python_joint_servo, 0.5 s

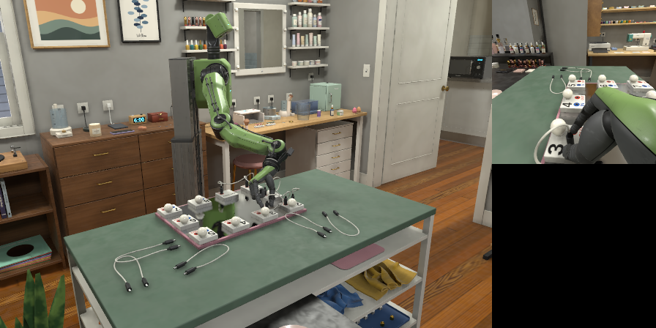R joints 14 56 51 -80 139, 325 -787 895, 22 -55 -81, -87 -49 10, 10, tips 15 29 125, 15 65 126, 6 43 73, -10 41 66. Torso joints 727. Base. Camera 351 -2027 1415, -7 95 -29, 100 7 -2
arm.servo_j([0.241, 0.983, 0.892, -1.392, 2.434])
arm.gripper.move(0.010)
arm.move_thumb(0.015, 0.029, 0.125)
arm.move_index(0.015, 0.065, 0.126)
arm.move_middle(0.006, 0.043, 0.073)
arm.move_ring(-0.010, 0.041, 0.066)
torso.move(0.727)
base.move(0.000, 0.000, 0.000)

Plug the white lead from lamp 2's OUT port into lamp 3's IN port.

arm.servo_j([0.246, 0.984, 0.890, -1.392, 2.429])
arm.gripper.move(0.003)
arm.move_thumb(0.015, 0.034, 0.124)
arm.move_index(0.016, 0.058, 0.126)
arm.move_middle(0.006, 0.043, 0.074)
